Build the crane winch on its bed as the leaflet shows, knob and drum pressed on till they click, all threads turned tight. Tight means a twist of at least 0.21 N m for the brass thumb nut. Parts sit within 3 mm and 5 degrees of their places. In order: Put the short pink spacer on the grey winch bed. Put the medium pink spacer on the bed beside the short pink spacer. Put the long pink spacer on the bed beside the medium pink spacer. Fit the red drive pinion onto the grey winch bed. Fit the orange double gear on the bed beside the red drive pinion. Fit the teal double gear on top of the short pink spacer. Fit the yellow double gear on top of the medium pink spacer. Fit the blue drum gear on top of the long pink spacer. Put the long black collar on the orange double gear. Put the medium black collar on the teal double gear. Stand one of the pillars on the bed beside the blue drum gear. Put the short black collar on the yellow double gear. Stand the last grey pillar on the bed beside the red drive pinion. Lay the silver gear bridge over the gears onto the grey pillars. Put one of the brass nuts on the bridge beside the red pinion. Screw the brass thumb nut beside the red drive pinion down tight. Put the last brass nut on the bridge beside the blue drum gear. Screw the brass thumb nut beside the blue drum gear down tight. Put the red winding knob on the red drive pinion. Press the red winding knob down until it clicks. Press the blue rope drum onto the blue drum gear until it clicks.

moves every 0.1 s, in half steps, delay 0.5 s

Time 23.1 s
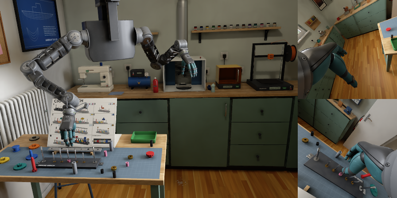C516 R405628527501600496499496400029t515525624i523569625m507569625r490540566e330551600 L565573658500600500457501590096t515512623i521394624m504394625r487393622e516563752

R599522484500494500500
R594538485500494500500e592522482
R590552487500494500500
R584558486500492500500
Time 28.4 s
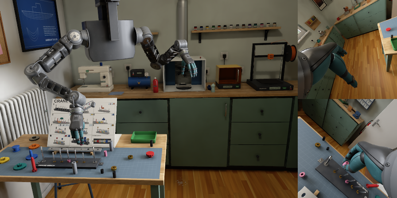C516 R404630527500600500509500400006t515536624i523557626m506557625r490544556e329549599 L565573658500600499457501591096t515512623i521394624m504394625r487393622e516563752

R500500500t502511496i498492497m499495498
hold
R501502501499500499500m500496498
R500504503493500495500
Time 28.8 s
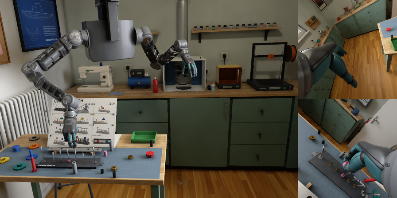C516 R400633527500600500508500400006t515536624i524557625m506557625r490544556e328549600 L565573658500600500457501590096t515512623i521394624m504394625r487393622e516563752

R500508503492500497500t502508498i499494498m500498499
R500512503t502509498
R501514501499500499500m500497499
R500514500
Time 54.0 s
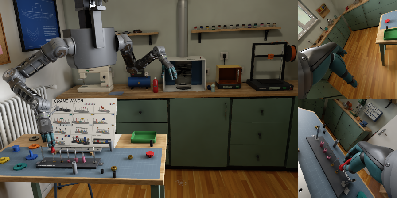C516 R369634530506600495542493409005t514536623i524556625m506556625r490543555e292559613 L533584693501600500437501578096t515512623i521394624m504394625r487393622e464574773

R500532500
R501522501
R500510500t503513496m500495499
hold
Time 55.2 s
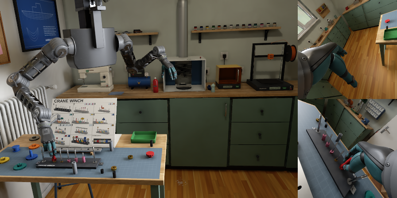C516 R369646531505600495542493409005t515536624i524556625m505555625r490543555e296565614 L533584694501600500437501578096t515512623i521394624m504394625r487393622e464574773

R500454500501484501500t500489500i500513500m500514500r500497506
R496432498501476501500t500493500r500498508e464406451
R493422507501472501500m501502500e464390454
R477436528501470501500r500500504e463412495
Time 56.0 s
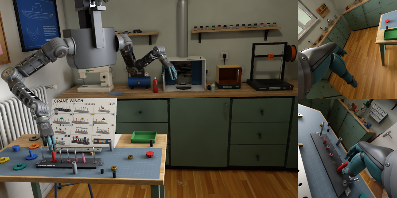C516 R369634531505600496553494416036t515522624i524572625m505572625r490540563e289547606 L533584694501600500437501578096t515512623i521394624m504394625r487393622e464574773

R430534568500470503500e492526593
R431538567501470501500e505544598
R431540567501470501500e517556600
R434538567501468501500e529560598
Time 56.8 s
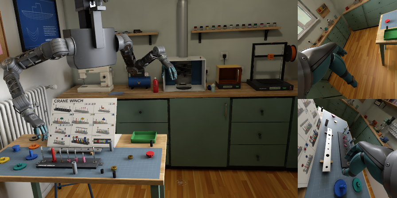C516 R341636558503600500586497448036t514521624i524572625m506572625r490540566e282548640 L533584694501600500437501578096t515512623i521394624m504394625r487393622e464574773

R451530550501470504500e534536529
R464526532501474504500e525530510
R478520517500478503500e512518495
R491512508501486501500
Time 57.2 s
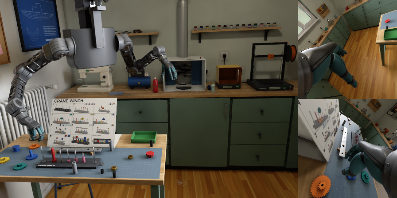C516 R327644572502600500595498469036t514521624i524572625m506572625r490540566e290560657 L533584694501600500437501578096t515512623i521394624m504394625r487393622e464574773

hold
hold
hold
hold
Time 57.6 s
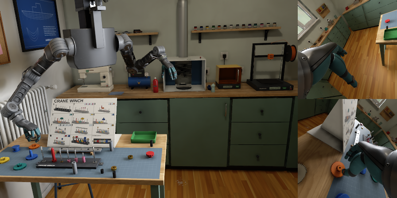C516 R319650580501600499599499488036t514521624i524572625m506572625r490540566e296566661 L533584694501600500437501578096t515512623i521394624m504394625r487393622e464574773

R500514503
R498526504
R498528504
R499522501
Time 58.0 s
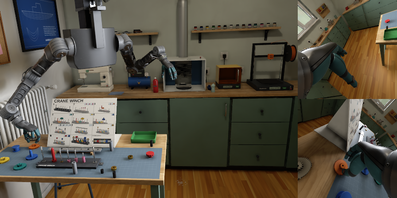C516 R319650581500600500600500491036t514521624i524572625m506572625r490540566e296566660 L533584694501600500437501578096t515512623i521394624m504394625r487393622e464574773

hold
R500504500
hold
hold
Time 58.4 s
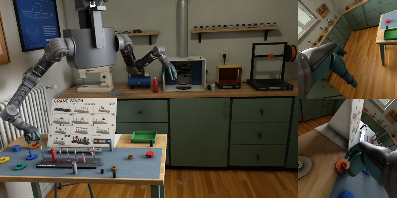C516 R319654581500600500600500491036t514521624i524572625m506572625r490540566e297568659 L533584694501600500437501578096t515512623i521394624m504394625r487393622e464574773

Rt501505500i499495500m500495500
Rt501511500i499489500m500489500
Rt500511500i500489500m500489500
Rt500509500m500496500
Rt500502500i500496500m500496500
Rt500499500i499500500m500499500
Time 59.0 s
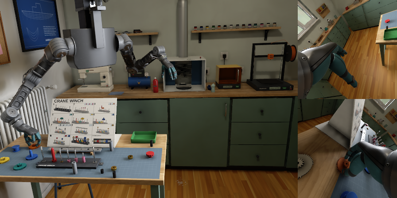C516 R318656581500600500600500491034t515522624i524571625m506571625r490540566e297568659 L533584694501600500437501578096t515512623i521394624m504394625r487393622e464574773

Rt501504498i499497499m500496498r500500498
Rt501511496i499495498m499495497r500500497
R500498500t501508498i500497499m500497499r500500497
R500490500i500496499m500497499r500500497
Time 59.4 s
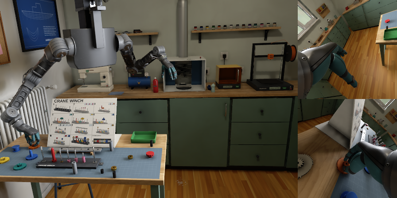C516 R318656581500600500600500491015t515532624i524561625m506562625r490540566e297568659 L533584694501600500437501578096t515512623i521394624m504394625r487393622e464574773

R500480500500498500500r500500497
R503472497500490500500t500507498m500496499r500500497
R510468491500480500500r500501497
R527464476500472500500
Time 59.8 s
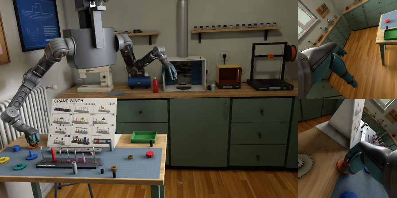C516 R318656581500600500600500491012t515533623i523560625m506560624r490540564e297568659 L533584694501600500437501578096t515512623i521394624m504394625r487393622e464574773

R542466465500466500500t501508498i499495499m500495499r500501497
R552470456500462500500
R555474451500462500500
R558474448500464500500m499496498r500501499
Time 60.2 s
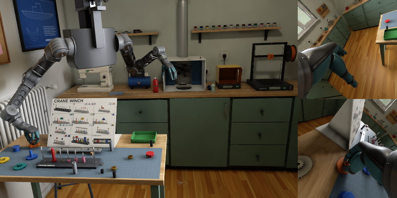C516 R319651581500600500600500496012t515533624i524560625m506560625r490540560e295566658 L533584694501600500437501578096t515512623i521394624m504394625r487393622e464574773

R558476448500464500500
R558476451501464499500
R558476451501462499500
R558476451500462500500
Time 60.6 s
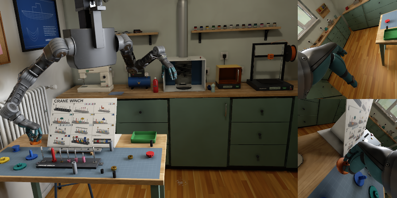C516 R328644573500600500598500521012t515533624i524559625m507560625r490542557e292566644 L533584694501600500437501578096t515512623i521394624m504394625r487393622e464574773

R558476448500464500500
R557476449500464500500t501511497i499495498m500496498r500501500
R557474449500464500500t501512497i498494498m500495498
R557474449500464500500
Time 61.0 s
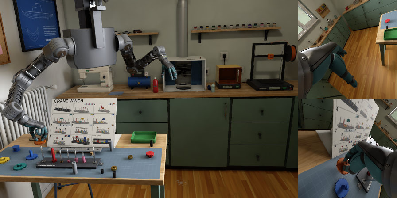C516 R341639563500600500588500547012t515533624i524559625m506559625r490543556e293566625 L533584694501600500437501578096t515512623i521394624m504394625r487393622e464574773

R557476449500464500500m500494498
R558480451500464500500t502512496
R559484449500464500500
R561490448499464499500
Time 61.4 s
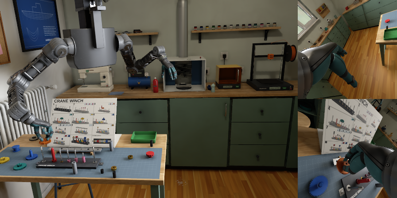C516 R353634552500600500572500570011t515533624i524559625m506559625r490543556e300566606 L533584694501600500437501578096t515512623i521394624m504394625r487393622e464574773

R560496447499462499500e583494434
R553504455500462500500e580488439
R543508461499464501500e572488452
R527514479500470500500e549490467
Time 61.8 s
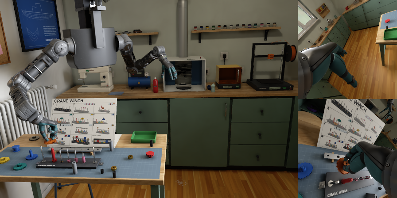C516 R366629541500600500550500586011t515533624i523560625m506559625r490544556e313566590 L533584694501600500437501578096t515512623i521394624m504394625r487393622e464574773

R510516491500476500500e528492483
R500512497500486500500
R500504500t500511496i499493497
hold
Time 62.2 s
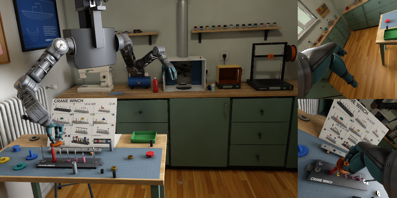C516 R379630530500600500521500598011t515533624i523560625m506559625r490544556e331565577 L533584693501600500437501578096t515512623i521394624m504394625r487393622e464574773

hold
R499502501501500499500
R500506503503500497500
R500514503
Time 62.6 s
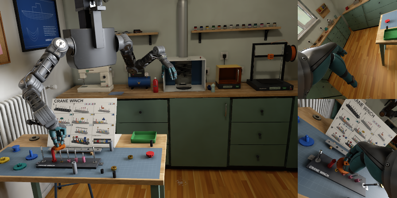C516 R380632529500600501510499600011t515533624i523560625m506559625r490544556e335564575 L533584694501600500437501578096t515512623i521394624m504394625r487393622e464574773

R500518500
R500518500t501507498i499496499m500496498
R501512501
R499506501
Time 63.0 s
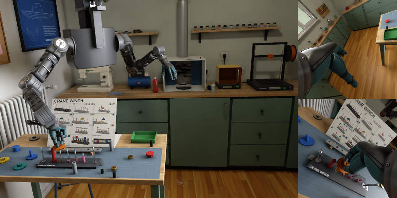C516 R380632529501600501510499600011t514533623i524559625m506559625r490544556e335564575 L533584694501600500437501578096t515512623i521394624m504394625r487393622e464574773

Rt501508498
R500500500
hold
R500504500
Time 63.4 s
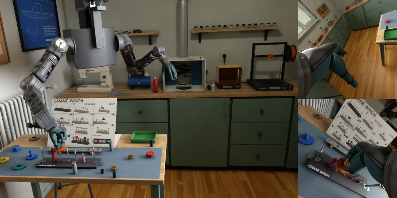C516 R380636529501600502510498600012t514533624i524560625m506559625r490544556e336565575 L533584694501600500437501578096t515512623i521394624m504394625r487393622e464574773

R500518500
R500534500
R500542500
R500544500
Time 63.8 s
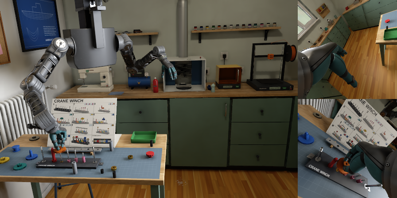C516 R380636529501600502510498600012t515532624i523559625m506559625r490544556e336565575 L533584694501600500437501578096t515512623i521394624m504394625r487393622e464574773

R500544500
R500542500
R499532499
R499520501
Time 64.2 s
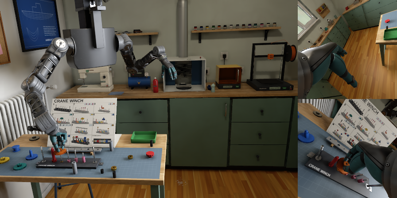C516 R380642529501600502510498600012t515532624i523559625m506559625r490544556e339567575 L533584694501600500437501578096t515512623i521394624m504394625r487393622e464574773

R500510500
hold
hold
hold
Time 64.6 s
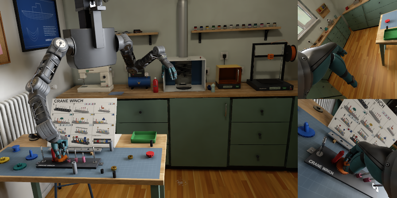C516 R380651529501600502510498600012t515532624i523559625m506559625r490544556e345569575 L533584694501600500437501578096t515512623i521394624m504394625r487393622e464574773

R499498499t501504499i500498499m500498499
R499496499t500501500i500500501m500499500
R500494500t500498500i500502500m500502500
R500490500500502500500t500496500i500504500m500504500
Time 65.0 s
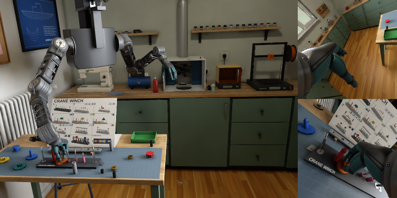C516 R380652529501600502510498600012t515532624i523559625m506559625r490544556e346569575 L533584694501600500437501578096t515512623i521394624m504394625r487393622e464574773

R500476500500510500500t500489500i500511500m500512500r500499502
R500458500500520500500i500511500m500512500r500499505
R497438500500530500500t501494500i500507500m500508500r500499505
R497424500500534500500m500502500r500499505
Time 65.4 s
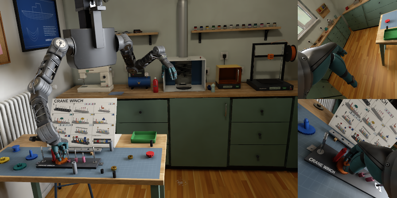C516 R380652529501600502510498600014t514531624i524561626m506560625r490544556e345569575 L533584694501600500437501578096t515512623i521394624m504394625r487393622e464574773

R486418499500536500500r500499504
R468424497500538500500r500498504
R439452495500538500500
R417480494500538500500e425468524
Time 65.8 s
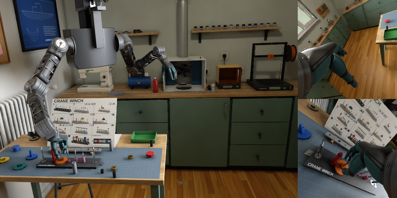C516 R380641529501600501526499596036t515521624i524572625m506573625r490542561e337568577 L533584694501600500437501578096t515512623i521394624m504394625r487393622e464574773

R405494493501538499500r500500501
R404498492500538500500
R407502492500536500500
R410506492500536500500
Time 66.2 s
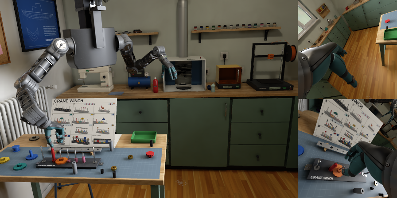C516 R370628529501600500552499586036t515521624i524572625m506572625r490540565e322563580 L533584694501600499437501578096t515512623i521394624m504394625r487393622e464574773

R415524493500538500500
R421546493499538501500
R432564496499536501500
R441570497499536501500
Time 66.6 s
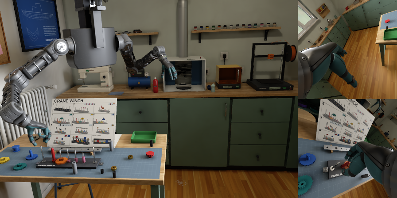C516 R350628527501600500574499568036t515521624i524572625m506572625r490540566e308556586 L533584694501600500437501578096t515512623i521394624m504394625r487393622e464574773

R451564496499538501500
R459554496500536503500
R473542497501532501500
R486528496500526500500
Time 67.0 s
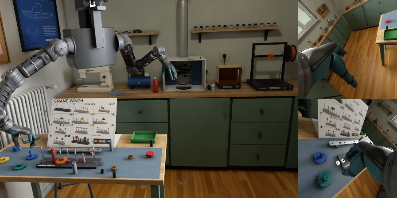C516 R334638525501600500589499545036t515521624i524572625m506572625r490540566e303557592 L533584694501600500437501578096t515512623i521394624m504394625r487393622e464574773

R493514498499514501500
R497504500499504501500
hold
R500500500
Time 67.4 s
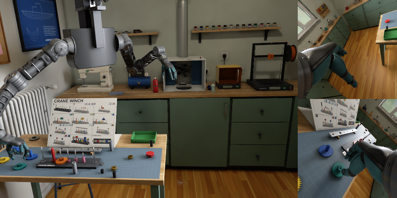C516 R327649525500600501598499520036t515521624i524572625m506572625r490540566e305562594 L533584694501600500437501578096t515512623i521394624m504394625r487393622e464574773

R500504503
R500514503
R501526504
R503528503
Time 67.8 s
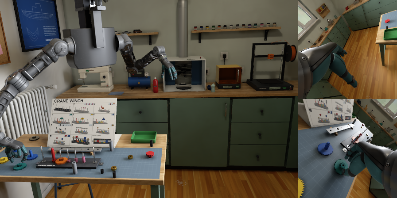C516 R326650524500600500599500516036t515521624i524572625m506572625r490540566e304563596 L533584694501600500437501578096t515512623i521394624m504394625r487393622e464574773

R501524501
R500512500
hold
hold
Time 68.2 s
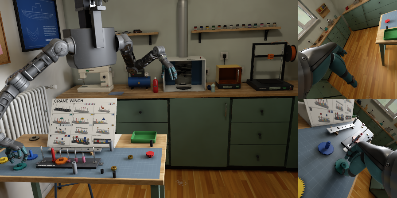C516 R326653525500600500599500517036t515521624i524572625m506572625r490540566e306564595 L533584694501600500437501578096t515512623i521394624m504394625r487393622e464574773

hold
Rt500505500i500494500m500494500
Rt500511500i500488500m500488500
Rt500511500i500488500m500488500
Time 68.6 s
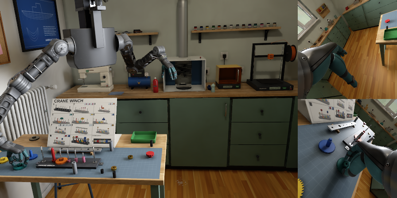C516 R326656525500600500599500517036t515521624i524572625m506572625r490540566e308566595 L533584694501600500437501578096t515512623i521394624m504394625r487393622e464574773

Rt500509500i500494500m500495500
Rt500502500i500497500m500497500
Ri499498499m500498499
Rt500505498i499495498m500495498r500500498
Rt501511496i499493498m500494497r500500497
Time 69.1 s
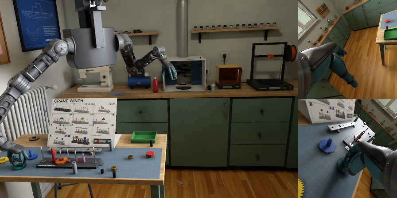C516 R326656525500600500599500517015t515531624i524561626m506561625r490540566e308566595 L533584694501600500437501578096t515512623i521394624m504394625r487393622e464574773

R500498500t501512496r500500497
R500490500t501513496i499493498m500494497r500500497
R500480500500502500500m500493498r500500497
R504468499500510500500r500500497e467478517
R510454499500520500500r500501497
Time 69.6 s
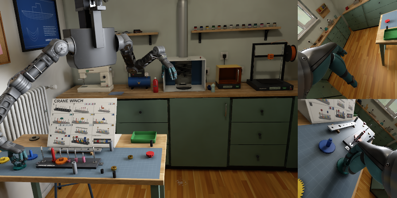C516 R326656525500600500599500517012t515532624i524559625m506559625r490540564e308566595 L533584694501600500437501578096t515512623i521394624m504394625r487393622e464574773

R527440500500528500500
R545430502499534499500r500501497
R558424505499536499500
R562422503501536499500
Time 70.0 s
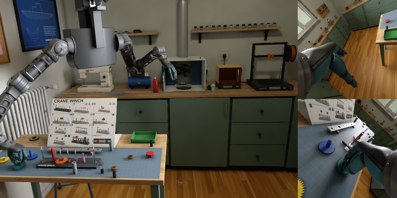C516 R327652525500600500599500513011t515532624i524558625m506559625r490540561e304563597 L533584694501600500437501578096t515512623i521394624m504394625r487393622e464574773

R572430503500536497500r500501499
R583446503499536499500e479468513
R592470506500536500500e489470494
R599488505501536499500e500474476
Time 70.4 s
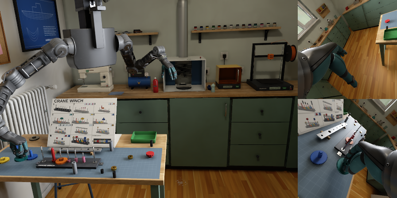C516 R333640526500600500600500493011t515532624i524558625m507559625r490542557e293555605 L533584694501600500437501578096t515512623i521394624m504394625r487393622e464574773

R602502506500538497500
R602508506499538499500
R600512507499536499500e528514462
R596516505499536499500e537564488
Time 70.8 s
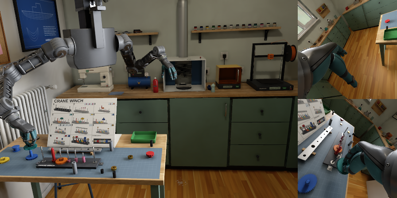C516 R352626527499600500593501464011t515532624i524558625m507559625r490543556e289548607 L533584694501600500437501578096t515512623i521394624m504394625r487393622e464574773

R586520506501538499500e546596510
R572518503500538500500e551598518
R547518501499532499500
R523520501499526499500
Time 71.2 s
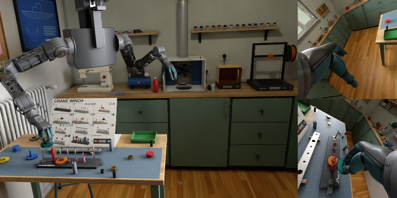C516 R373627528499600500580500440011t515532624i524558625m507559625r490543556e292546598 L533584693501600500437501578096t515512623i521394624m504394625r487393622e464574774

R506514500
R500506500499504501500
hold
hold
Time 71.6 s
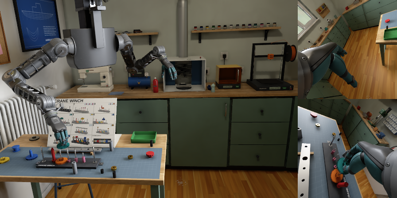C516 R389631529500600500562500422011t515532624i524558625m507559625r490543556e302565601 L533584694501600500437501578096t515512623i521394624m504394625r487393622e464574773

R499502499497500500500
R500504497496500498500
R499508499496500498500
R500512500
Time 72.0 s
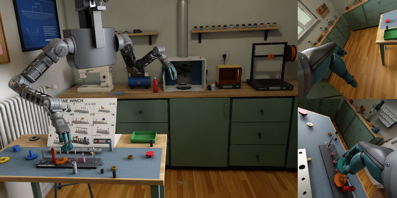C516 R390633529500600500557500418011t515532624i524558625m507559625r490543556e304568603 L533584694501600500437501578096t515512623i521394624m504394625r487393622e464574773

R500512500
R501510499
R500508500
hold
